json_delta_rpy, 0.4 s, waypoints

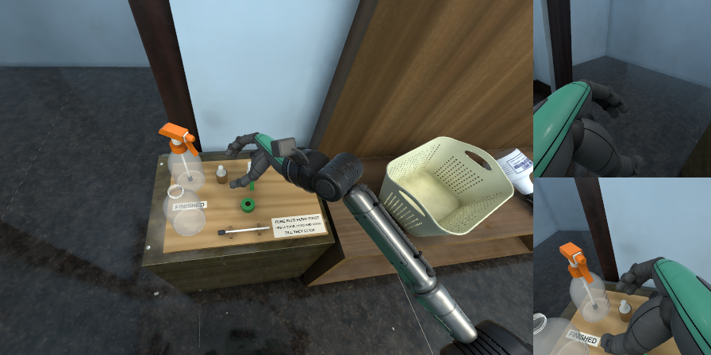R 595 -25 596, 8 72 -69, 100 -1 10, 60, tips 15 8 124, 24 82 126, 6 85 125, -10 40 66, -21 39 60. L 344 397 515, 68 -38 -63, -64 -73 -25, 60, tips 15 -9 124, 24 -82 126, 6 -85 125, -10 -40 66, -21 -39 60. Base. Head -10 25. Camera 307 -16 975, 55 -16 -82, -15 -98 9

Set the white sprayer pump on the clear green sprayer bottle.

{"right": {"position": {"x": 22.0, "y": 8.4, "z": -10.3}, "rotation": {"roll": -11.3, "pitch": -1.5, "yaw": 8.7}, "grip": 0.30, "thumb": {"thumb_x": 0.1, "thumb_y": 17.5, "thumb_z": 0.1}, "index": {"index_x": 0.1, "index_y": -13.0, "index_z": 0.0}, "middle": {"middle_x": 0.0, "middle_y": -15.8, "middle_z": 0.0}, "ring": {"ring_x": 0.0, "ring_y": 0.2, "ring_z": 0.3}, "little": {"little_x": 0.2, "little_y": 0.4, "little_z": 0.9}}, "left": {"position": {"x": 61.4, "y": -78.1, "z": -20.3}, "rotation": {"roll": 7.8, "pitch": 7.4, "yaw": -7.0}, "grip": 0.30, "thumb": {"thumb_x": 0.0, "thumb_y": -17.0, "thumb_z": 0.1}, "index": {"index_x": 0.1, "index_y": 13.0, "index_z": 0.0}, "middle": {"middle_x": 1.0, "middle_y": 17.2, "middle_z": 0.1}, "ring": {"ring_x": 0.0, "ring_y": -0.2, "ring_z": 0.1}, "little": {"little_x": 0.2, "little_y": -0.4, "little_z": 0.9}}}
